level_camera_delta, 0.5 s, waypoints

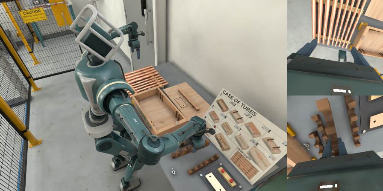R 198 865 527, -1 100 -1, 33 0 -94, 20. L -114 642 1225, 0 100 3, 41 3 -91, 110. Base. Camera 941, -5 66 75, 100 8 0

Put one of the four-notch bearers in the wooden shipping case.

R454436585500496501490 L500500500 B500500500
